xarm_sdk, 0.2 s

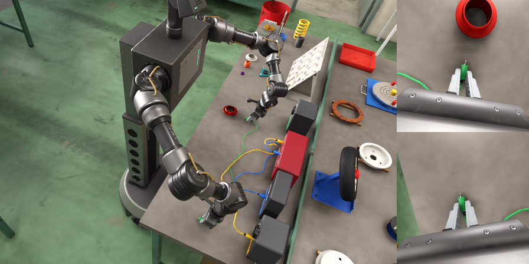R 427 -394 16, -32 0 -95, 0 100 0, 13. L 421 305 16, -32 2 -95, 7 100 0, 13. Base. Camera 517 -983 1255, -19 63 -75, 91 40 11
right.set_servo_cartesian([427.3, -394.0, 15.8, 180.0, -18.7, -179.9])
right.set_gripper_position(102)
left.set_servo_cartesian([421.3, 304.7, 15.8, 179.9, -18.5, 176.1])
left.set_gripper_position(102)
base.move(0.0, 0.0, 0.0)

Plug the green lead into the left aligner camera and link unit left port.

right.set_servo_cartesian([429.8, -386.9, 24.2, 178.7, -17.5, -176.2])
right.set_gripper_position(3)
left.set_servo_cartesian([424.6, 306.3, 26.7, 180.6, -17.1, 173.4])
left.set_gripper_position(0)
base.move(-0.1, 0.0, 0.0)
